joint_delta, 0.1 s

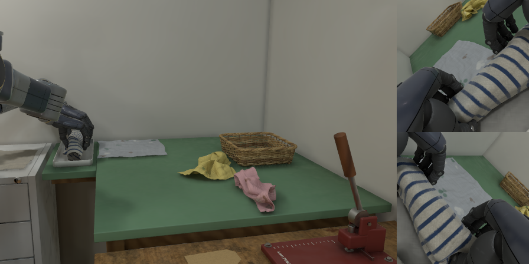R joints -54 74 -75 27 21 -79 92, 455 321 44, 20 1 -98, 98 -6 20, 26, tips 15 28 124, 21 72 126, 4 66 124, -12 63 122, -28 65 109. L joints 70 55 -51 61 85 -84 -69, 511 442 45, 12 -15 -98, -71 68 -19, 35, tips 17 -24 124, 20 -76 125, 4 -71 125, -13 -68 122, -28 -70 109. Torso joints 525. Base. Camera 2 -941 385, 60 77 -21, 79 -62 2

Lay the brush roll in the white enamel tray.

R496497507496505504502485t501514496i500488497m500498499r500501500l500500500 L503500496496497492496485t499486497i500512498m500503499r500500500l500500500 B500500500
